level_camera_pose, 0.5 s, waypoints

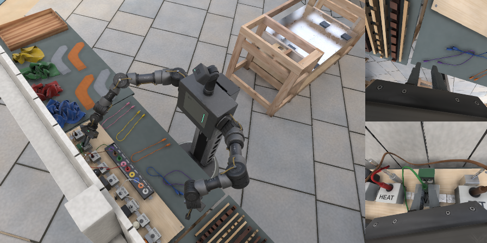R -532 1675 901, -40 70 -59, -83 -1 56, 13. L 225 1503 456, 22 94 26, -76 0 65, 27. Base. Camera 1745, 8 83 56, 100 -9 0
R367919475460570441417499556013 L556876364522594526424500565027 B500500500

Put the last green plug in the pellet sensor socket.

R367919475460570441417500556000 L555876364522594526424500565027
